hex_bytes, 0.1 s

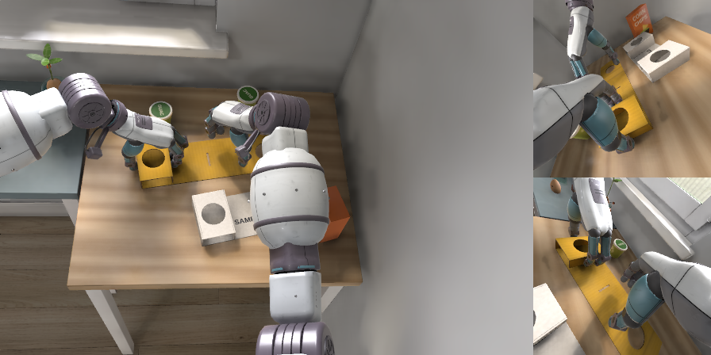R 33 993 670, 1 100 0, -67 0 74, 82, tips 22 7 154, 30 111 155, 6 107 154. L -134 1024 632, 1 100 0, -97 1 -26, 71, tips 20 -8 153, 30 -100 155, 6 -101 154. Base. Camera 1051, 11 86 51, 99 -12 0

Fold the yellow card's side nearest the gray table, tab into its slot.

7747B677B80080080044A8008008008008008008008008007F98A47FD80C7FF8208798007D280080081F800800800800800800800
